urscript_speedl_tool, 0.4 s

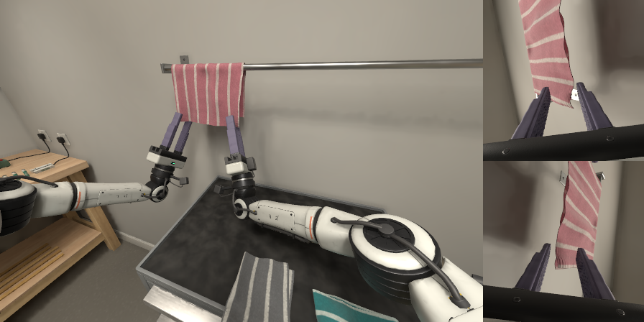R -27 135 505, -17 -75 64, -27 -59 -76, 45. L -202 136 561, 33 -80 51, 27 60 76, 46. Base. Head 15 28. Camera 1400, 0 47 88, 100 0 0

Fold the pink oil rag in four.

speedl(in_tool([0.001, 0.000, -0.001, 0.00, 0.00, 0.00]), a=5) # right
rq_move(180) # right
speedl(in_tool([0.002, 0.000, 0.001, 0.02, 0.00, 0.01]), a=5) # left
rq_move(178) # left
set_base([0.000, 0.000, 0.000])
set_head([0.00, 0.00])
